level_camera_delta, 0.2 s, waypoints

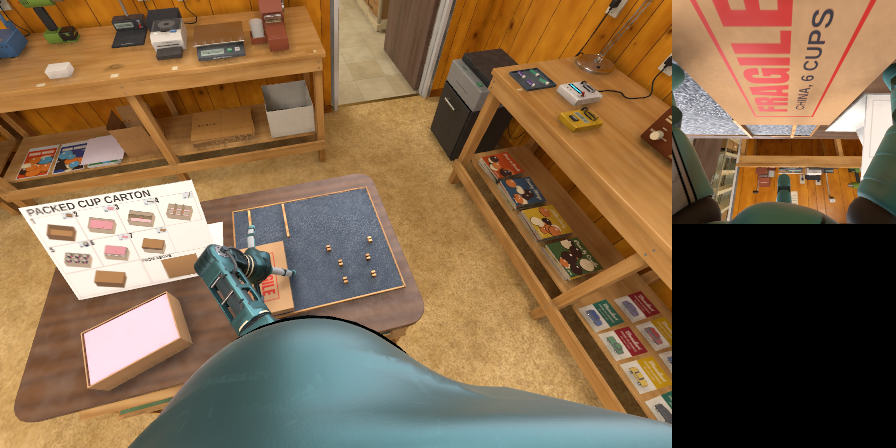R -231 805 394, -12 84 52, -94 -26 21, 148, tips 0 -105 139, 91 53 139, -90 52 140. Base. Camera 861, 0 83 55, 100 0 0

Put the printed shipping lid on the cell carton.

R500502500500500500500t500500500i500500500m499500499 B500500500
